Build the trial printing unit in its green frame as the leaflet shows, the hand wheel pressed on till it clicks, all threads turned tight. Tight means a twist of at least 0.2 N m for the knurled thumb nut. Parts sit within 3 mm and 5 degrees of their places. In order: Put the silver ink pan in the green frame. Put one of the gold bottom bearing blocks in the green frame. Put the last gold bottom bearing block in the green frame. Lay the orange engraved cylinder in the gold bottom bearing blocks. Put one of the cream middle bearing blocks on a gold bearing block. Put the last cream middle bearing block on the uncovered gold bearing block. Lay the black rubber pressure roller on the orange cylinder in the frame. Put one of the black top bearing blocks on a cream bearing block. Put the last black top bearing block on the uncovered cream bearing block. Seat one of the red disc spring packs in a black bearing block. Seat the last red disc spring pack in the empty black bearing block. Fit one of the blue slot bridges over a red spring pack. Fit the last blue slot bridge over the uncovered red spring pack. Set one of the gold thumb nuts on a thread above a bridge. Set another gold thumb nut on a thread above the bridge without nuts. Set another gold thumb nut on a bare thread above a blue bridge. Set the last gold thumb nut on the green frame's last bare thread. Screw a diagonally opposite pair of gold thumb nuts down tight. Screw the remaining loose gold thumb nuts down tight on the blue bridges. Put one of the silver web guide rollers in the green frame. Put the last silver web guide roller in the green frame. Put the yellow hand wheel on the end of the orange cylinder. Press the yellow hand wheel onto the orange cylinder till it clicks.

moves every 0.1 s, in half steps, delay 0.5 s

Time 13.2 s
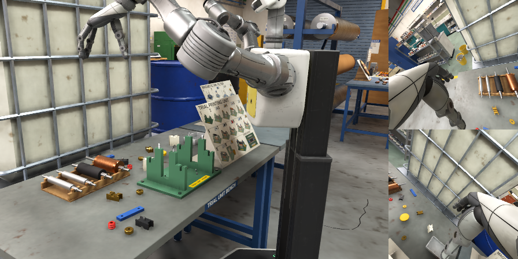C516 R505524652500600500407500536104t509490633i525612635m507613635r489613631e578490713 L438513494500600500600500498104t509510633i525388635m506387635r489387631e511507432

R518502433446520488500e522490493
R516494426436528484500e528486489
R515484420429536480500e528484489
R509470418421544475500e528484489
R497456422415552471500e531480485
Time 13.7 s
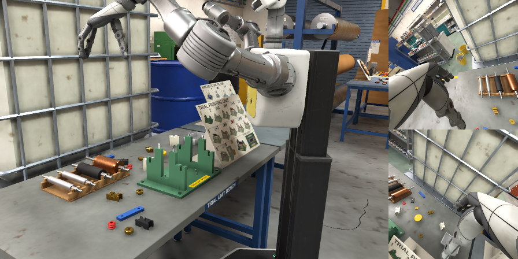C516 R507526643503598480409511541104t509490633i525612635m506613635r489613631e579490713 L438513494500600500600500498104t509510633i525388635m506387635r489387631e511507432

R482444431407564465500e533478483
R464432449401574459500e533476481
R443426472397584453500e531472477
R420426501394592447500e527470477
R403432537390600444500e523468473
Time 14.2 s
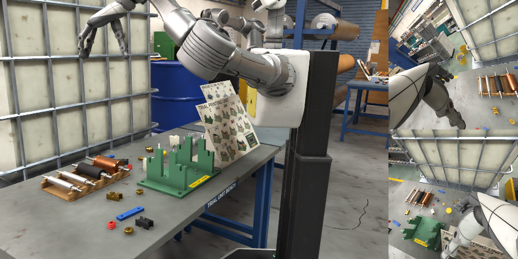C516 R510523622503571430426549547104t509490633i525612635m506613635r489613631e585486711 L438513494500600500600500498104t509510633i525388635m506387635r489387631e511507432

R394448571390604442500e519468473
R397470597394602445500e511470476
R408492611404594449500e501474480
R424510612415584453500
R441526600425574456500
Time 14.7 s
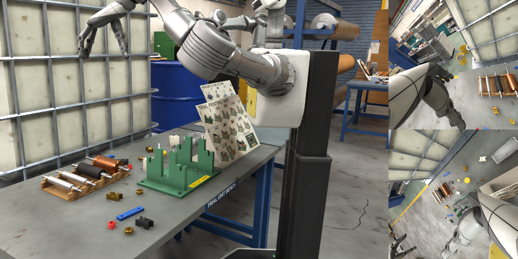C516 R496504610456502410479597513104t509490633i525612635m506613635r489613631e593480705 L438513494500600500600500498104t509510633i525388635m506387635r489387631e511507432

R453538587435562460500e476492499
R464548573441552460500e472498505
R474558559447544460500e470504511
R484568552453542458500e468506513
R494576550459540457500e468510513
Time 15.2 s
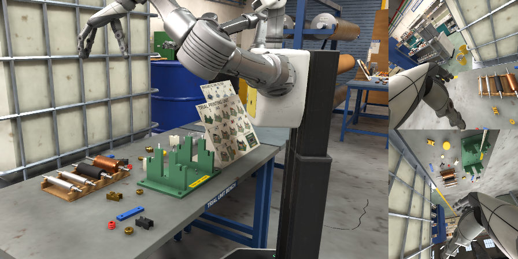C516 R469497637402487485500575434104t509490633i525612635m506613635r489613631e595472699 L438513494500600500600500498104t509510633i525388635m506387635r489387631e511507432

R504584550467538455500e467514515
R514590554478534453500e467518519
R528596557492528450500e467524523
R546598560506518444500e467530525
R566594552516504438500e469538527
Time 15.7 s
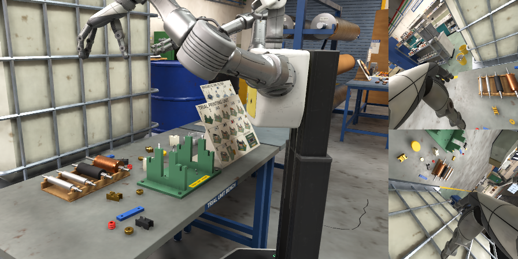C516 R459512657407526527483536408104t509490633i525612635m506613635r489613631e588472700 L438513494500600500600500498104t509510633i525388635m506387635r489387631e511507432

R579578539520488437500e469542529
R585562525518474439500e469544529
R588548513512464440500
R590534503504456442500
R586520495498450446500
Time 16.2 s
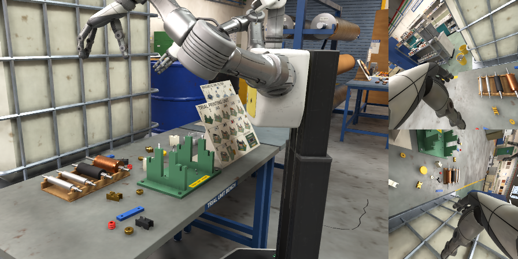C516 R465537672437565542472532409104t509490633i525612635m506613635r489613631e582476705 L438513494500600500600500498104t509510633i525388635m506387635r489387631e511507432

R582510491494448452500
R576502488489448456500
R570496488485450461500
R562490488483454465500
R554488490483458469500
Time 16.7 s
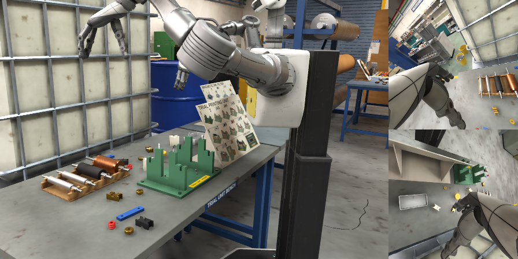C516 R487554677465585540516547413104t509490633i525612635m506613635r489613631e577483710 L438513495500600500600500498104t509510633i525388635m506387635r489387631e511507432

R546486494483462475500
R538486495483466479500
R530486495485472483500
R522490497488480488500
R516492499492486492500
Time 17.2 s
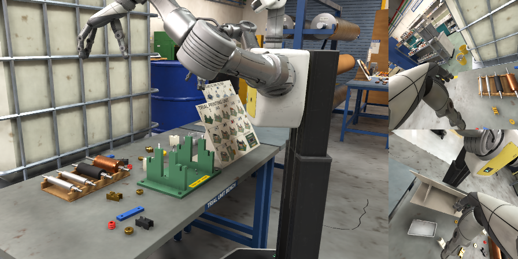C516 R506555673485597518565524428104t509490633i525612635m506613635r489613631e573490713 L438513495500600500600500498104t509510633i525388635m506387635r489387631e511507432

hold
hold
hold
hold
hold
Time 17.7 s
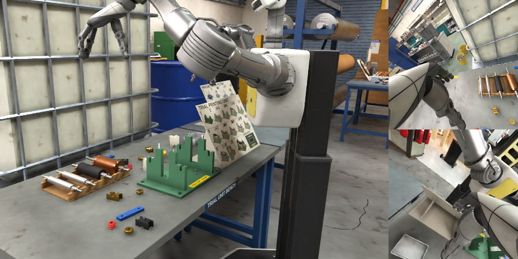C516 R515552671498600501585503447104t509490633i525612635m506613635r489613631e570494715 L438513495500600500600500498104t509510633i525388635m506387635r489387631e511507432

hold
R502500498
R502500498500498500500
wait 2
R502508502t500502501i500497501m500497500r500497500
R500524508i500498500m500499500r500495500
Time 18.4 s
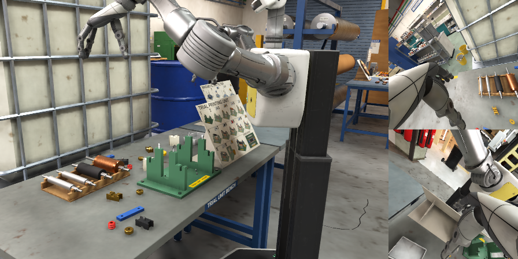C516 R516552671500600500586500450104t509490633i525612635m506613635r489613631e570495715 L438513495500600500600500498104t509510633i525388635m506387635r489387631e511507432

R494550514t500513503i500493502m500496501
R489576520t500502500i500501500m500499500r500499500
R487600526t500501500i500501499m500497500r500499500
R487616530t499508501i500501500m500498500
R487624530t500498499i500504499m500499500
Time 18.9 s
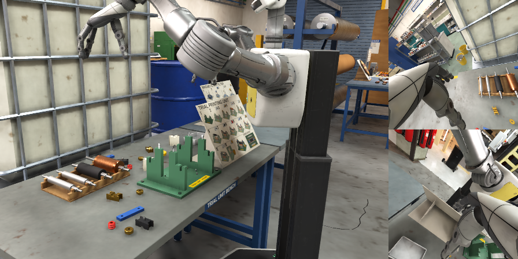C516 R516553671500600500587500451104t509491633i525611635m506611635r489612631e569495715 L438513495500600500600500498104t509510633i525388635m506387635r489387631e511507432

R487624528t500498499i500503498m500499500
R487624526t499505500i500499500m500497500e482596513
R487622524t500497499i500502499m500500499
R489614522i500500499
R489598520m500502500
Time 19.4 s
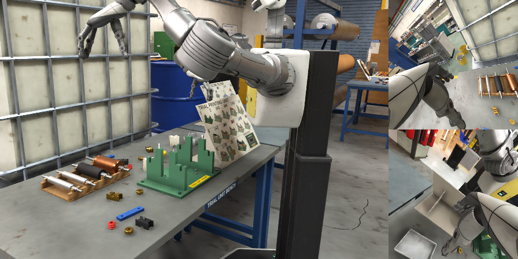C516 R513577677501600499587499450091t510499635i524605637m506608636r489608631e566505718 L438513495500600500600500498104t509510633i525388635m506387635r489387631e511507432

R494572514i500499500
R498546508
R500520502
hold
hold
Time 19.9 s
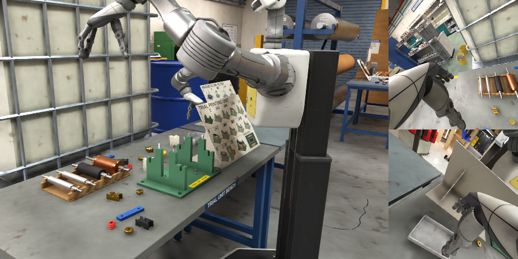C516 R509608684501600499587499450096t510496634i525608635m506608635r489608631e561527721 L438513495500600500600500498104t509510633i525388635m506387635r489387631e511507432

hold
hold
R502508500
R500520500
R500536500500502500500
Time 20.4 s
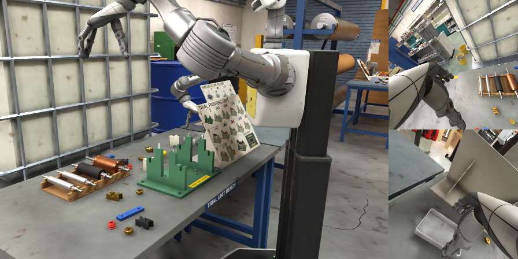C516 R508617685500600500587500451097t509494633i525607636m506608635r489608631e560536721 L438513495500600500600500498104t509510633i525388635m506387635r489387631e511507432

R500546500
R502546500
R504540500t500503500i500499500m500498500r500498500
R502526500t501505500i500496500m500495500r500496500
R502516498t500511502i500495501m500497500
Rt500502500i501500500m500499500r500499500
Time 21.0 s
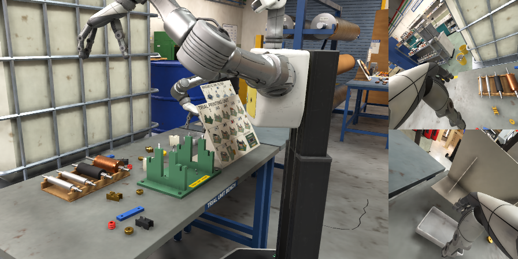C516 R508621686500600500587500450097t509494633i525607636m506608635r489608631e560539720 L438513495500600500600500498104t509510633i525388635m506387635r489387631e511507432

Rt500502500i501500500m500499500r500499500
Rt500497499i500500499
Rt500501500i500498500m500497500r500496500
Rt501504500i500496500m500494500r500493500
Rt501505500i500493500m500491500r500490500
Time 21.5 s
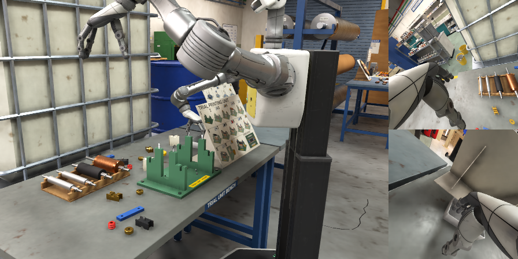C516 R508630686500600500586500450088t510499634i524604636m506604635r489605631e559546719 L438513495500600500600500498104t509510633i525388635m506387635r489387631e511507432

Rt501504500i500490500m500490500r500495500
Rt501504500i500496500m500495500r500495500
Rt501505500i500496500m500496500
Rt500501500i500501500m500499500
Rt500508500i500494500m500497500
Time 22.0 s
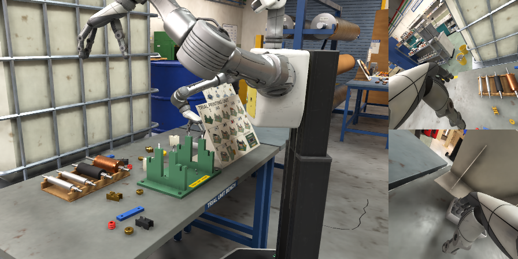C516 R508630686500600500586500450082t511503634i525601636m506600635r489599631e559546719 L438513495500600500600500498104t509510633i525388635m506387635r489387631e511507432

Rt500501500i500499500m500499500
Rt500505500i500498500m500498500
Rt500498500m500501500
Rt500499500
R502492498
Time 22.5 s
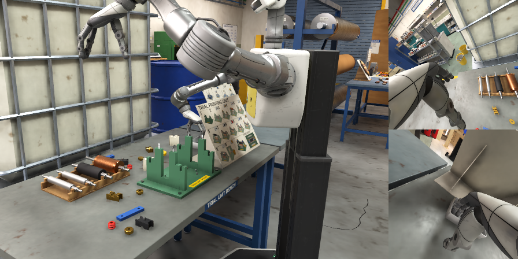C516 R508630686500600500586500450069t512508634i525594636m506592635r489593631e559546719 L438513495500600500600500498104t509510633i525388635m506387635r489387631e511507432

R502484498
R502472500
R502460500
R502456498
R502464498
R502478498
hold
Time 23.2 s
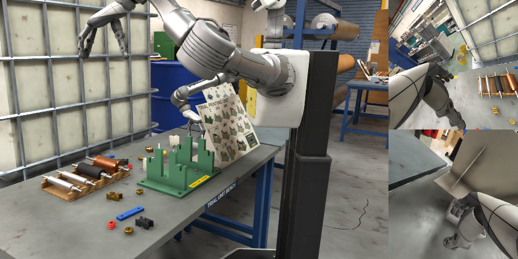C516 R508629686500600500586500450065t512511634i525592636m506592635r489593631e559545720 L438513495500600500600500498104t509510633i525388635m506387635r489387631e511507432

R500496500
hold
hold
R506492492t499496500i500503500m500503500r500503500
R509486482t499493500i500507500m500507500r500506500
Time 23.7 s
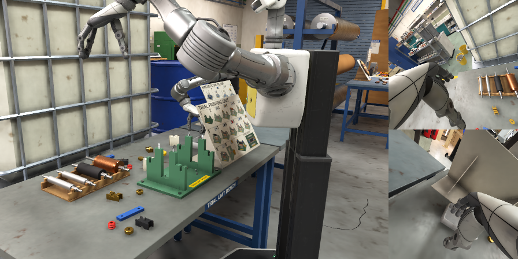C516 R508620686500600500586500450065t512511634i525592636m506592635r489593631e560539720 L438513495500600500600500498104t509510633i525388635m506387635r489387631e511507432

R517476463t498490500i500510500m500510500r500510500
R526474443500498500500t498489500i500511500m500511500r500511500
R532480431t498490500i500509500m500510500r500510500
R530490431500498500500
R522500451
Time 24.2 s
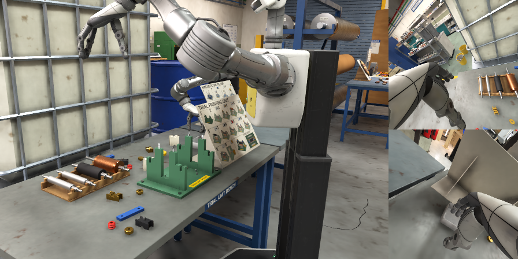C516 R508620685500600500586500450066t512510634i525592636m506592635r489593631e560538720 L438513495500600500600500498104t509510633i525388635m506387635r489387631e511507432

R513506472
R506506488
hold
hold
hold
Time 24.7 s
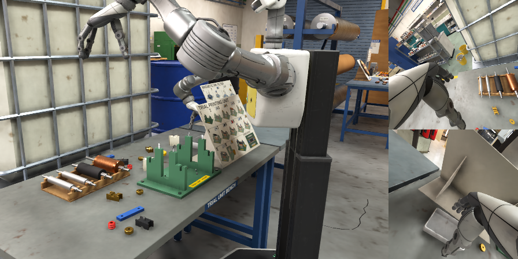C516 R513615672500600501587501451096t509495634i525607636m506607636r489608631e560537721 L438513494500600500600500498104t509510633i525388635m506387635r489387631e511507432

R502508500
R502520500
R502536500500498500500
R502546500
R502546500
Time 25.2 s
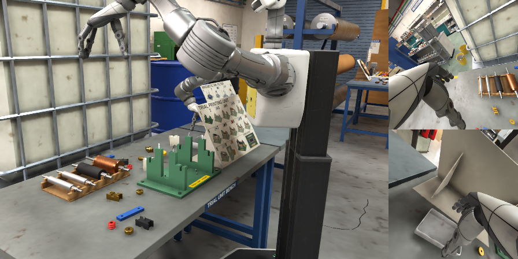C516 R515616668500600500587500451097t509494634i525607636m506608636r489608631e560539720 L438513495500600500600500498104t509510633i525388635m506387635r489387631e511507432

R502540500m500499500r500498500
R502526498t501504500i500496500m500495500r500495500
R502516498r500496500
hold
Rt500502500m500499500
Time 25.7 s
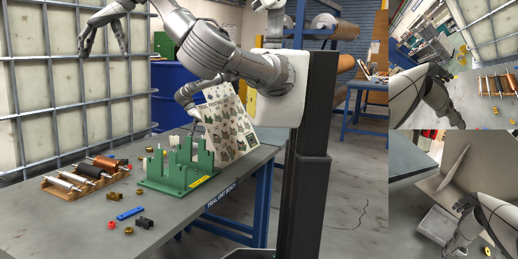C516 R515625668501600500588500452097t509494634i525607636m506608635r489608631e559544720 L438513495500600500600500498104t509510633i525388635m506387635r489387631e511507432

R502498500t500511501i499495501m500497500
Rt500501500i500498500r500497500
Rt501503500i500496500m500494500r500493500
Rt501503499i500494499r500490500
Rt501508500i500492500m500495500r500495500
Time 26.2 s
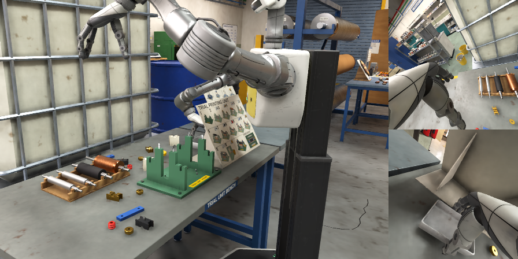C516 R515630668500600500588500452089t510498634i525603636m506603635r489604631e559549719 L438513495500600500600500498104t509510633i525388635m506387635r489387631e511507432

Rt500502500i500497500m500495500r500495500
Rt500498500i500503500m500495500r500501500
Rt500511500i500495500m500498500r500499500
Rt502531497i499484499m500494499r500497500
Rt504547491i499474497m500489498r500494500
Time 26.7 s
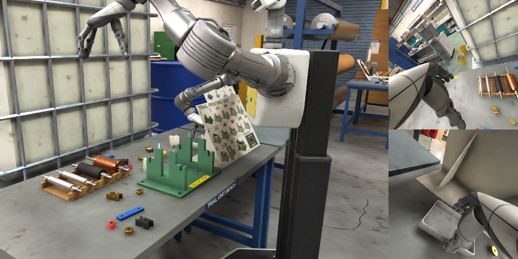C516 R515630668500600500588500452076t511505634i525597636m506597635r489597631e559549719 L438513495500600500600500498104t509510633i525388635m506387635r489387631e511507432

Rt504547491i498474498m500486498r500493500
Rt504546490i498473497m500484498
Rt503543492i498475498m500486498
R502492500t503539493i499477498m500487498r500494500
R502484500t502535494i499479498m500488498
R502472498t502532496i499481499m500489499r500495500
R502460498t501529496i499483499m500490499
R502454498t501527497i499485499m500491499r500496500
R502460500t501526497i499486499m500492499
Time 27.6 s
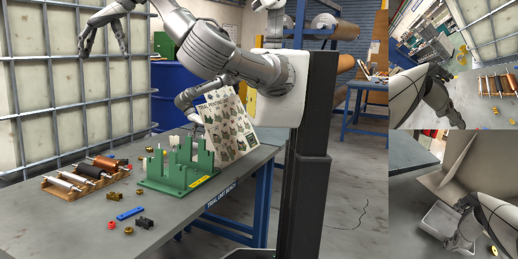C516 R515630668500600500588500452072t511507634i525595636m506595635r489596631e559549719 L438513495500600500600500498104t509510633i525388635m506387635r489387631e511507432

R502474500t501525498
Rt501524498i499487500
Rt501523498m500493499r500497500
Rt501523498i499488500
Rt501525498i499486499m500492499
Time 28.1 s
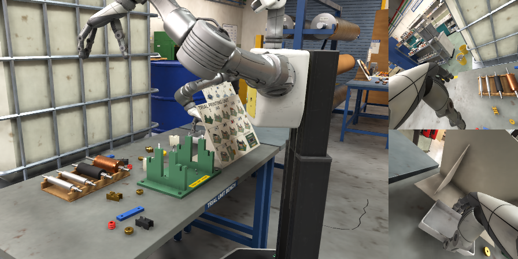C516 R515622668500600500588500452072t511506634i525595635m507595635r489595631e560543720 L438513495500600500600500498104t509510633i525388635m506387635r489387631e511507432

R500490496t501527498i499485499r500496500 L504500498500504500500t500497501i500503501m500503500r500504500
R496478494t501527498 L504500498500512500500t501493501i500507501m500507500r500507500
R488456486t501527498 L502504500500524500500t502490500i500510500m500510500r500510500
R481432475t501527498 L502514502500536500500t502489500i500510500m500511500r500510500
R469412461t502528497m499491499 L502534504500548500500t502491499i500509499m500511500r500511500
R458402447t502529497i499484499 L502554506502556500500t501491500i500509500m500511500r500511500
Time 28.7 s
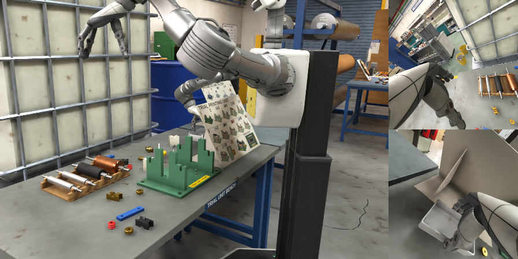C516 R515620668500600500588500452073t511506634i525595635m507595635r489596631e560541720 L438513495500600500600500498104t509510633i525388635m506387635r489387631e511507432

R452402434t502530497 L502574508502560500500t502490500i500510500m500511500r500511500
R448406426t502530497m500491499 L502596512502562500500t502490500i500511500m500511500r500511500
R451410418498502500500t502529497 L503612516502562500500t502489500i500511500m500511500r500511500
R453414412t502529497 L503624518502560500500t500499500i500502500m500501500r500505500
R457420407500502500500t502529497 L503632518500556500500t500489499i500505499m500503499r500505500
